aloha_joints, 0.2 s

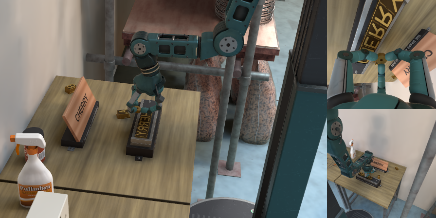R joints -1 5 82 2 -109 1, 407 12 834, 31 3 -95, 95 0 31, 21, tips 0 -18 136, 16 9 136, -17 10 136. Torso joints 827. Camera 227 1406 1791, 5 -83 -56, -99 -11 6
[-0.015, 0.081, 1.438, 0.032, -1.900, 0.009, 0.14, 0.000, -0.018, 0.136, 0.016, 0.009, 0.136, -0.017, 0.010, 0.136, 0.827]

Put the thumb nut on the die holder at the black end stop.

[0.012, 0.090, 1.426, -0.222, -1.937, -0.317, 0.04, 0.000, -0.009, 0.129, 0.002, 0.001, 0.124, -0.002, 0.001, 0.124, 0.827]
